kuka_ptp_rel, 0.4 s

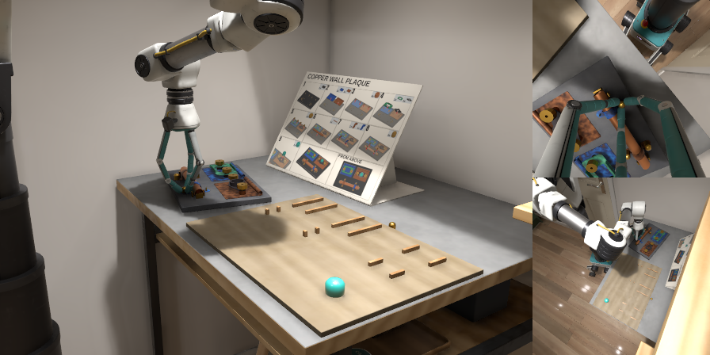R joints 72 25 -111 113 63 -72 3, 426 -2 29, -1 0 -100, -4 100 0, 8, tips 0 -10 198, 9 6 199, -9 5 199. Torso joints 478. Base. Camera -274 -927 406, 69 66 -29, 69 -73 -1

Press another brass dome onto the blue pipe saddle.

PTP_REL {A1 -0.12, A2 -0.04, A3 -0.05, A4 -0.21, A5 -0.09, A6 0.11, A7 -0.10}
GRIP(9.9)
SET_thumb({thumb_x 0.0, thumb_y -13.8, thumb_z 5.1})
SET_index({index_x 22.0, index_y 11.4, index_z 9.5})
SET_middle({middle_x -20.1, middle_y 9.0, middle_z 8.0})
SET_base({forward 0.3, left 0.0, turn_left 0.00})
